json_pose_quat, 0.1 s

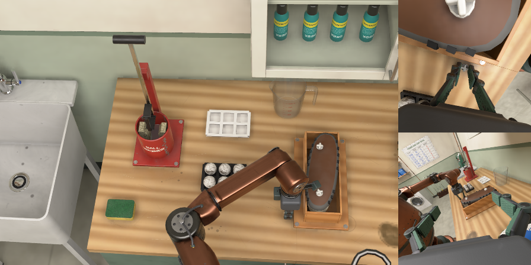R 582 -263 332, 15 94 -30, 97 -21 -15, 138. L 561 131 26, 0 0 -100, -100 -4 0, 21. Camera -155 210 1872, 47 11 -87, 8 -99 -9
{"right": {"position": [0.582, -0.263, 0.332], "rotation": [0.418, -0.652, -0.472, -0.421], "gripper": 0.138}, "left": {"position": [0.561, 0.131, 0.026], "rotation": [0.000, -0.720, 0.694, 0.003], "gripper": 0.021}}

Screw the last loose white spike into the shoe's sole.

{"left": {"position": [0.561, 0.130, 0.033], "rotation": [0.002, -0.721, 0.693, 0.000], "gripper": 0.000}}
